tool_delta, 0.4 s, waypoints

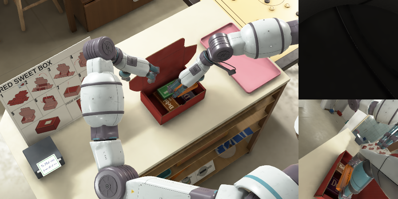R 164 1513 956, -13 97 21, -83 0 -55, 97, tips 21 -2 155, 29 116 157, 6 115 155. L -28 1372 904, 6 97 24, -100 6 3, 65, tips 22 -16 153, 30 -101 154, 6 -101 154. Base. Camera 1627, 1 86 51, 100 -1 0

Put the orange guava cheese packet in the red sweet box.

R520525551499505498485t502517502i500494500m500500500 L500499500500500500501t500500500i500500500m500500500 B500500500
